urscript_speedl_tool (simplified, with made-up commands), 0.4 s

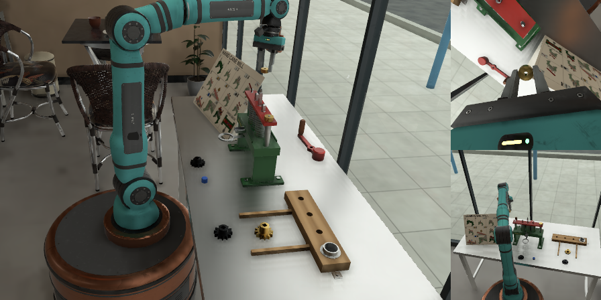R 177 497 1499, -7 98 -18, -91 1 40, 29. Base. Camera 810, 2 50 87, 100 -5 0

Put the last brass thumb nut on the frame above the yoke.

speedl(in_tool([0.164, 0.030, 0.032, 0.13, -0.01, -0.59]), a=5)
rq_move(214)
set_base([0.000, 0.000, 0.000])
